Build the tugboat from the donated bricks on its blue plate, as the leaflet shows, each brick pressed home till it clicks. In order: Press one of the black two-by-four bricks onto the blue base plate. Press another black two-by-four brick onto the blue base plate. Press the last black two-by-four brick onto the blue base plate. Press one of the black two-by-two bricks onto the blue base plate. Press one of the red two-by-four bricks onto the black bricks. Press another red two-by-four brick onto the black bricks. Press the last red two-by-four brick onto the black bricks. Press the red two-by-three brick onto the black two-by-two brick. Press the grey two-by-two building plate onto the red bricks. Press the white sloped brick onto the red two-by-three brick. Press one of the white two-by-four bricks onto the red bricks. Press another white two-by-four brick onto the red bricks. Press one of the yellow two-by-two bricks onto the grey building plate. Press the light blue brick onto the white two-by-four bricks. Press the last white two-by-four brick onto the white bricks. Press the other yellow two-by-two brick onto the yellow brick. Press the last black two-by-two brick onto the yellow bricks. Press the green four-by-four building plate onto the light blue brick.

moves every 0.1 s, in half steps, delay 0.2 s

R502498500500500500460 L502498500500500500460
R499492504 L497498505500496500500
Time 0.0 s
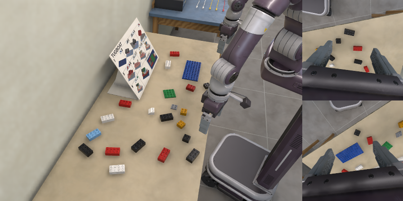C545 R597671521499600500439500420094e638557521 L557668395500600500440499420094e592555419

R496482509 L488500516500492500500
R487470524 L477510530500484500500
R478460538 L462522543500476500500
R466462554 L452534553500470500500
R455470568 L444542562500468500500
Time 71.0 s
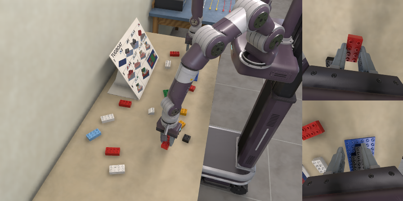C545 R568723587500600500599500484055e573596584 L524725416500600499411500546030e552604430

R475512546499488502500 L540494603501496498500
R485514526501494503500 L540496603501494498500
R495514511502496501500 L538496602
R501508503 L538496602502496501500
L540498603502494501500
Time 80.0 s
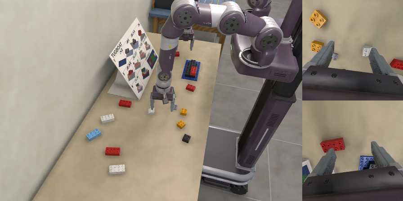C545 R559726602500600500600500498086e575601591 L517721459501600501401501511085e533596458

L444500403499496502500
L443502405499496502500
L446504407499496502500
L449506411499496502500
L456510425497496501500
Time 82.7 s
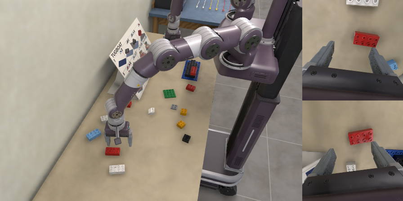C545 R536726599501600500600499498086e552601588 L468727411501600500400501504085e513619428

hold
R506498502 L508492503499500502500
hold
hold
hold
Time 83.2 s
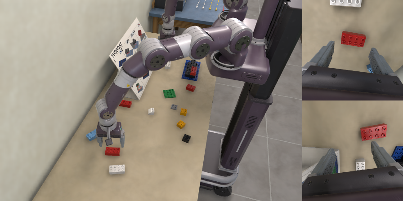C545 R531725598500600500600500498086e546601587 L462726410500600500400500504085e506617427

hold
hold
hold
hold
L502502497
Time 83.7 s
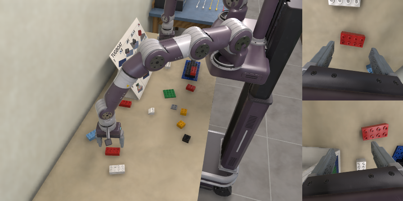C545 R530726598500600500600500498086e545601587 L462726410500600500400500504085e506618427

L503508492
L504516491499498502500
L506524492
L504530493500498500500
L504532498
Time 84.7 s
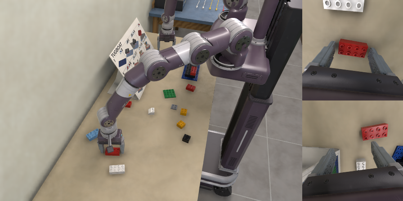C545 R530726598500600500600500498086e545601587 L462736408500600500400500502065e507628426

hold
L502482501
L504464505
L511450517500496500500
L520446535501490498500
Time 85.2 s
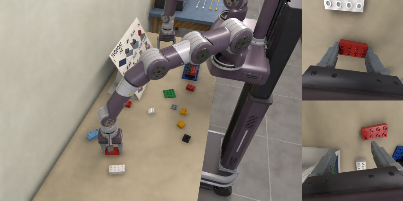C545 R530726598500600500600500498086e545601587 L462733408499600499400499502062e507627426

L534452561501484498500
L543462584501478498500
L550470595501474498500
L552474599501472498500
L553478598501474498500
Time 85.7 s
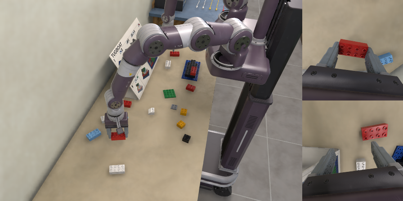C545 R530726598500600500600500498086e545601587 L470722423499600499401499488062e505607432

L555480599501474498500
L553484600501472498500
L553486600501472498500
L552488599501472498500
L552490599501472498500
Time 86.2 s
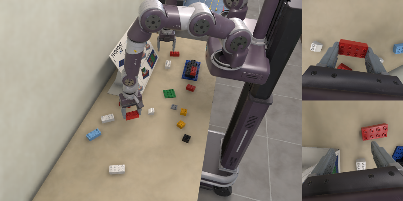C545 R530726598500600500600500498086e545601587 L483717449499600499407499463062e505594449

L553492600501474498500
L553492600501474498500
L553494598500472500500
L553496598500472500500
L552496599500472500500
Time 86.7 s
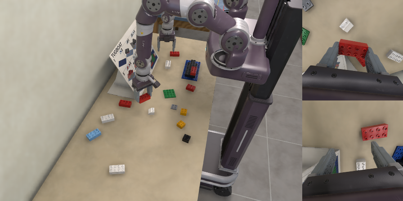C545 R530726598500600500600500498086e545601587 L496715476500600499419500441062e509589471

L555498599500472500500
L555498599500472500500
L553498598500474500500
L552498599502472501500
L552498599502472501500
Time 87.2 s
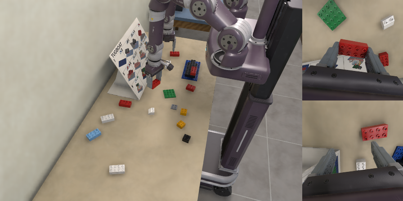C545 R530726598500600500600500498086e545601587 L510714503500600499437500422062e519588495

L552498599500472500500
L551500601500474500500
L553502598503474499500
L550504591503474499500
L540506577503478499500
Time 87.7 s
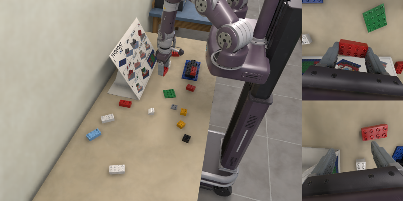C545 R530726598500600500600500498086e545601587 L524714530500600499459499409062e535590514

L533512563501484498500
L521514540501488498500
L513512521
L506506506502498501500
L502502501
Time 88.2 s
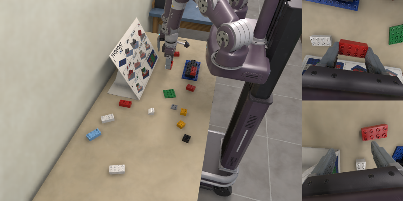C545 R530726598500600500600500498086e545601587 L532717547501600499474499403062e545595523

hold
hold
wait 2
L501498496
L500498493
hold
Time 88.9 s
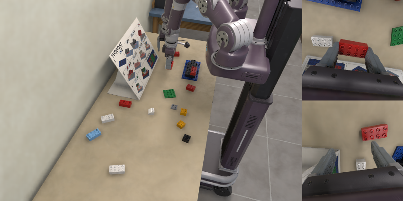C545 R530726598500600500600500498086e545601587 L532718548500600500474500403062e545596524

hold
hold
B496498500
B485494500
B471488501
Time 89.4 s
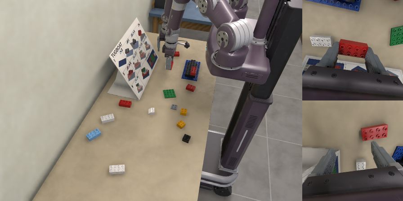C545 R530726598500600500600500498086e545601587 L532718547500600499474500403062e545596523

B459483501
B454481500
B455481500
B463484500
B476490500
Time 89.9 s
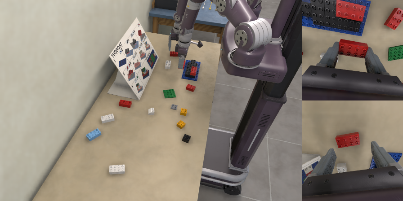C545 R551725600500600500600500498086e563601589 L553718549500600499474499403062e563596526

hold
hold
hold
hold
hold
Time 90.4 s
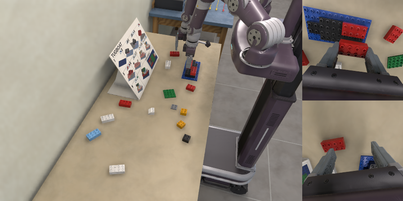C545 R558726601500600500600500499086e574601591 L561718550500600500475500403062e574596527

hold
hold
hold
hold
hold
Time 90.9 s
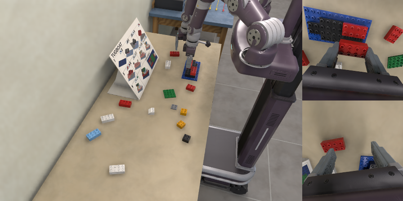C545 R559726602500600500600500498086e574601591 L562718551500600499475499403062e574596527

L503506499
L502514501
L500516500502498501500
L500510500
L501504498
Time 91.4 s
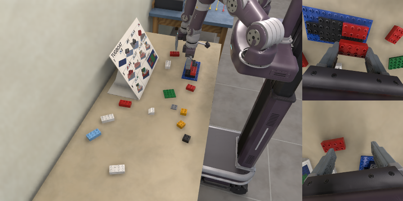C545 R559726602500600500600500498086e574601591 L561720551500600499475499403062e574598528

hold
hold
hold
L501502498
L499508497
L501510496
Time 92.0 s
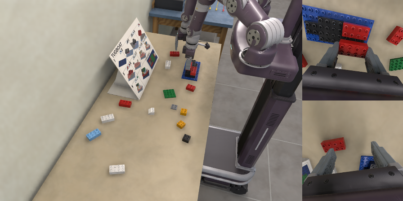C545 R559726602500600500600500498086e574601591 L561721551500600500475500403062e574599528

L502512497
L504514498
L504516498
L504516498
L504514498
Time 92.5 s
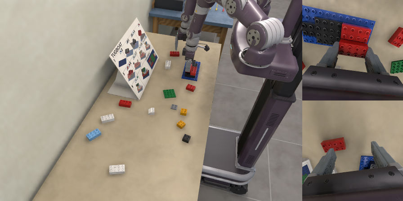C545 R559726602500600500600500498086e574601591 L561725551500600500475500403062e574603528

L502510497
L501506498
L501502498
hold
hold
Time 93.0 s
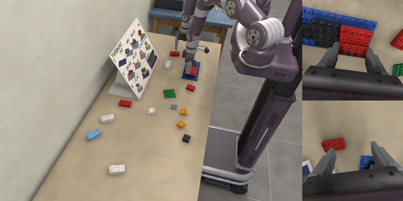C545 R559726602500600500600500498086e574601591 L562728551500600500476500403062e574606529

L501506498
L501512498
L501516498
L501520498
hold
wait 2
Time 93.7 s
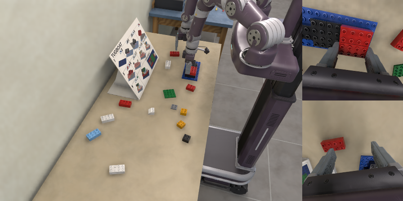C545 R559726601500600500600500498086e574601591 L562729551500600500475500403063e574607529

L501510498
L501506498
L501504498
L501500498500500500510
hold
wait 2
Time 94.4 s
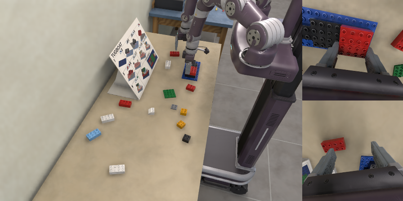C545 R559726602500600500600500498086e574601591 L562729551500600500475500403073e574607529

hold
hold
L501480498
L498462496500502500500
L484454480500512500500
L468454462501520498513
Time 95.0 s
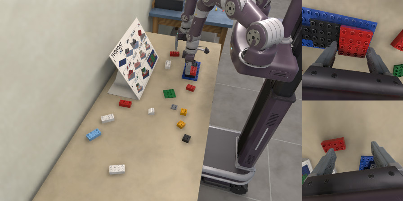C545 R559726602500600500600500498086e574601591 L562728551500600500475500403072e574606529

L452458446499530497500
L440464436498536499500
L436470431499538502500
L437472432499538502500
L437474432500538500500
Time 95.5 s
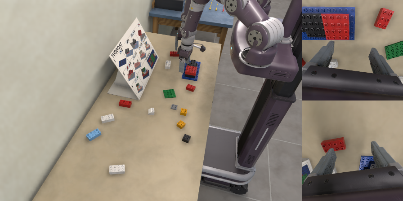C545 R559726602500600500600500498086e574601591 L550716539500600500452501412085e563592518

L437476429498538499500
L438478427497540501500
L438480427499540502500
L437490429500538500500
L433502431500538500500
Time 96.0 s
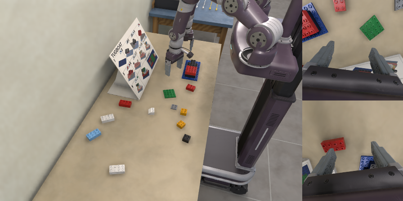C545 R559726602500600500600500498086e574601591 L534710522500600500426500433085e553588506

L431514435499540502500
L428520438499538502500
L427524440499538502500
L427526440499540502500
L426528441499540502500
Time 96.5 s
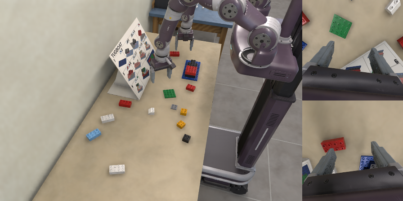C545 R559726602500600500600500498086e574601591 L516712504501600500407501463085e542591491

L426528441499538502500
L428528442501538503500
L431530445501536503500
L440530453499530502500
L452528463499524502500
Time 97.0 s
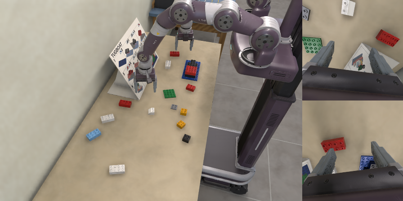C545 R559726602500600500600500498086e574601591 L496719489501600500400501499085e534604479

L469522477501516503500
L483516486501508503500
L494508494499504502500
hold
L503500499
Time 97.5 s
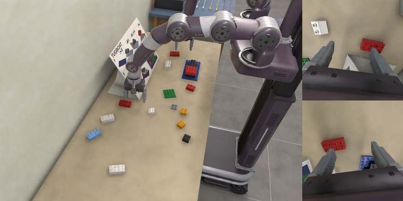C545 R559726601500600500600500498086e574601591 L485726480501600500402501519085e531618472

hold
hold
hold
L502498501
hold
hold
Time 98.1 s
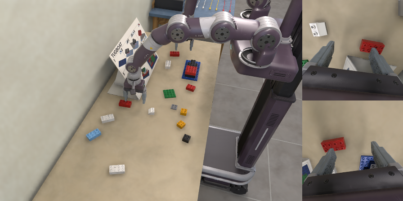C545 R559726601500600500600500498086e574601591 L484726480500600500402500520085e531618472

L503498499
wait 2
B504500500
B515500500
B528499500
B534499500
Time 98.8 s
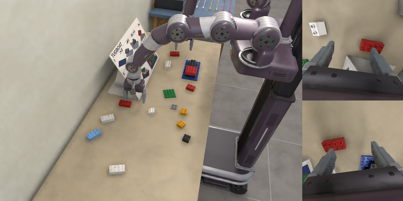C545 R558725602500600500600500498086e574601591 L484726480500600500402500520085e531618473

B531499500
B520499499
hold
hold
hold
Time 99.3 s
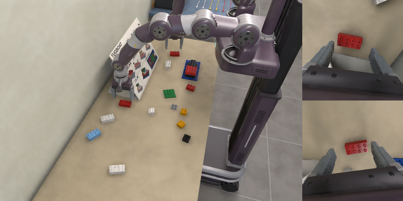C545 R543727606501600500600499498086e560601595 L468727485501600499402501520085e517618477

hold
hold
hold
hold
hold
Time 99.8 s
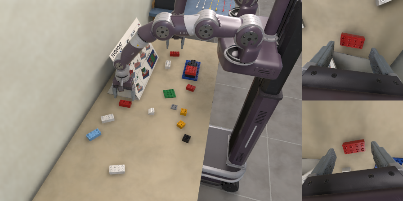C545 R544726606500600500600500498086e560601595 L470727485500600500402500520085e517619477

hold
hold
L501504496
L504508491
L505516489
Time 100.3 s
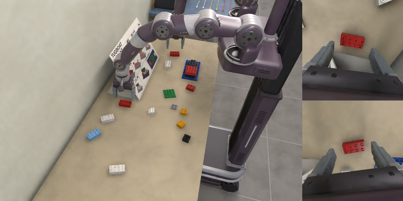C545 R545726606500600500600500498086e560601595 L470726485500600500402500520085e517618477

L505524489502502501500
L503530492
L502532497500500500500
L501522498
L503512499499500502466
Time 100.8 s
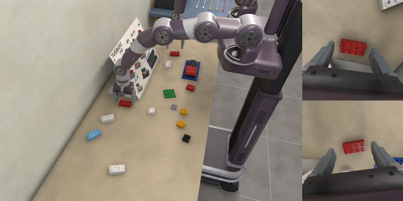C545 R545726606500600500600500498086e560601595 L470733483500600500402500521085e517623476

hold
L503500499
hold
hold
hold
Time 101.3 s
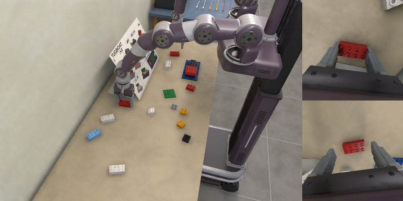C545 R545726606500600500600500498086e560601595 L471736483500600500402500521062e518627476

hold
L501482498
L503462499500498500500
L514444504501490498500
L528438509501482498500
L542444513500472500500
L550456519498464499500
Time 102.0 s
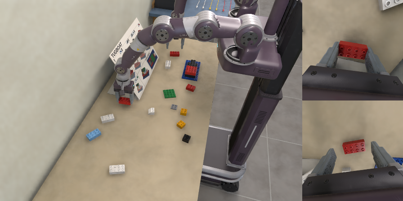C545 R545726606500600500600500498086e560601595 L471729483499600500402499517062e517619476

L553466521499462497500
L552474523501462498500
L550480526501462498500
L548486529499462497500
L547492534499462497500
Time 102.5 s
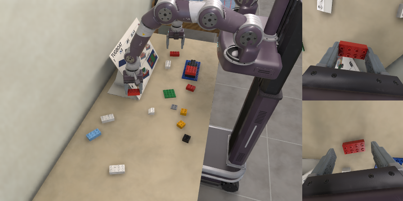C545 R545726606500600500600500498086e560601595 L483718488499600500401499486062e520601480

L547496534500462500500
L544496534500462500500
L544496534501462498500
L543496533501462498500
L543498533500462500500
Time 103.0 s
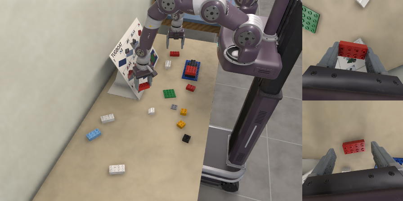C545 R545726606500600500600500498086e560601595 L496716497500600499412499452062e524596488

L542500535500462500500
L543500536500462500500
L544498534500462500500
L544498534501462498500
L542498535503462499500
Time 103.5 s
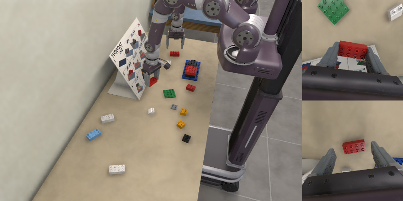C545 R545726606500600500600500498086e560601595 L507716507500600499435499424062e529593497

L542500535502462501500
L543500533500462500500
L543500533500462500500
L543498533500462500500
L543498533501462498500
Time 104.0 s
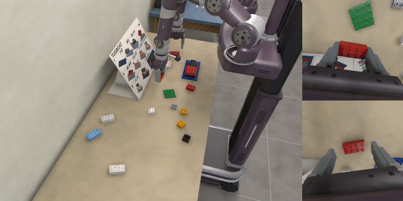C545 R545726606500600500600500498086e560601595 L518716517500600500467499406062e535592506

L542500535501462498500
L542500535500462500500
L543500533500462500500
L543500533502462501500
L542500535502462501500
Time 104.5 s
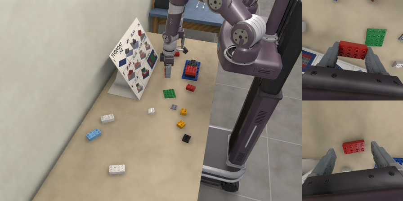C545 R545726606500600500600500498086e560601595 L529716527500600499502499400062e543592515

L542500535500462500500
L543500533501462498500
L542500535503462499500
L542502535502462501500
L542502535500462500500
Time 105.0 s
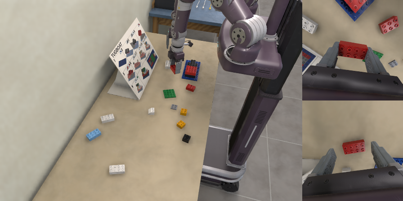C545 R545726606500600500600500498086e560601595 L541717537500600499538499407062e552592523

L543502533500462500500
L543502533500462500500
L543502533501462498500
L543502533503462499500
L543502533502462501500
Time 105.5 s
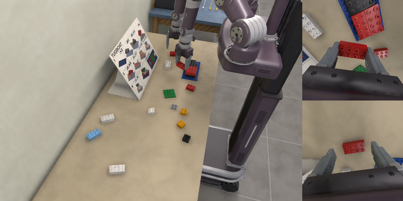C545 R545726606500600500600500498086e560601595 L552718547500600499568500427062e561594530

L542502535500462500500
L542504535500462500500
L540506534502464501500
L534506525500470500500
L527506520501476498500
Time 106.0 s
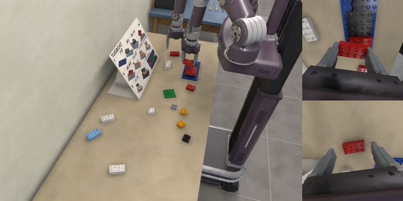C545 R545726606500600500600500498086e560601595 L563719557500600499590500456062e571596535

L518506512503484499500
L510506507502490501500
L506504502
L503500499
hold
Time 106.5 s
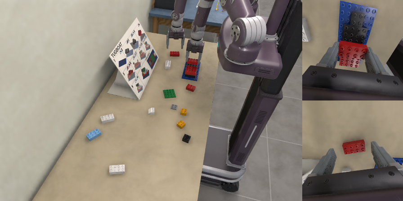C545 R545726606500600500600500498086e560601595 L569721562500600500597500475062e576599537

hold
hold
hold
L499498497
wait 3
L501502498
L503508499
L503512499
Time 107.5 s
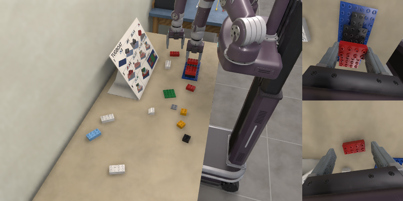C545 R545726606500600500600500498086e560601595 L569721562500600500597500475062e576599537

L501512498
L501514496
L501518496
L501518496
L501514496
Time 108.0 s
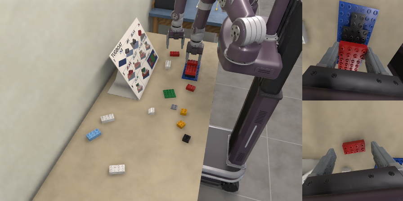C545 R545726606500600500600500498086e560601595 L569725562500600500597500475062e576602538

L501508496
L501506496
hold
hold
L501500498
